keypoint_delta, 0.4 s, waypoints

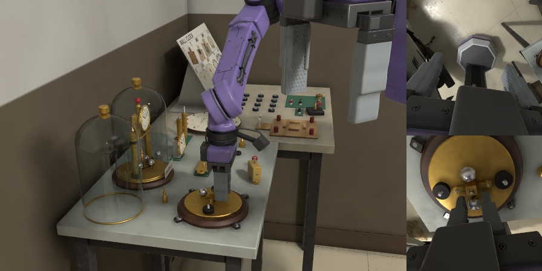R 34 502 911, 0 100 0, 22 0 98, 25. L 121 137 446, 0 100 0, -44 0 90, 94. Base. Camera 551, -1 37 93, 100 2 0

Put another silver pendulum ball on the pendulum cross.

R500469505500499501500499501 L500500500 B500500500
